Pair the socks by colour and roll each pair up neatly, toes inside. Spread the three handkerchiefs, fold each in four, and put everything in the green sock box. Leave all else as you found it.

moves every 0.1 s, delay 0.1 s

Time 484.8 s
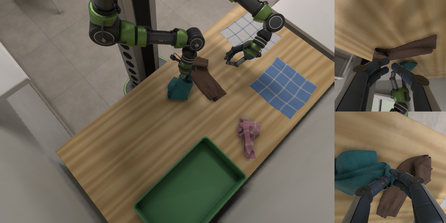C571 R528728383511597520544477587000t500496645i512506648m488509645e446646381 L579715393436577502497499400003t500511646i512490647m488491647e551647462

R495498509505502498500
R496499510505502497500
R497499510505502497500
R497500511505501497500
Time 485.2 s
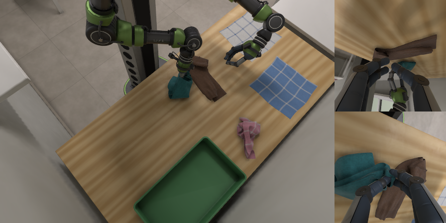C571 R526728386514596525545471584000t500496645i512506648m488509645e443646381 L579715393436577502497499400003t500511646i512490647m488491647e551647462

R498500510505500498500
R498501510505500497500
R499502510505500497500
R499503510505500497500
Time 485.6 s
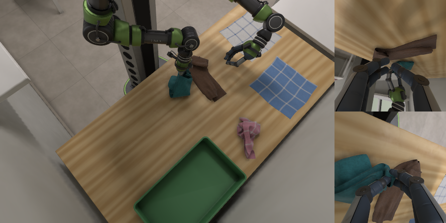C571 R526728389517594530545465582000t500496645i512506648m488509645e442645381 L579715393436577502497499400003t500511646i512490647m488491647e551647462

R500503510504500498500
R500503508503500498500
R500502506503500499500
R499501504502500499500
